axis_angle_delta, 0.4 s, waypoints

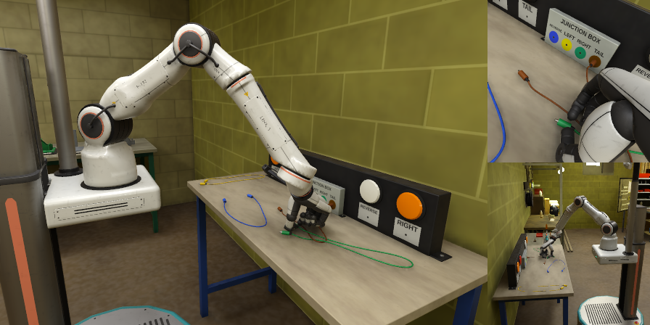R 596 -227 -2, -7 28 -96, 96 27 1, 3, tips 24 50 155, 25 88 156, 9 62 105, -14 57 94, -30 55 84. Base. Camera 22 -972 452, 44 87 -24, 89 -45 1

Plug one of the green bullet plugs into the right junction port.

position: -0.2 0.0 -0.3; rotation: 0.08 0.99 -0.08 0.3; gripper: 0.1; thumb: 0.0 0.4 0.0; index: 0.0 0.1 0.0; middle: 0.0 0.0 0.0; ring: 0.0 0.0 0.0; little: 0.0 0.0 0.0
base: 0.0 0.0 0.0
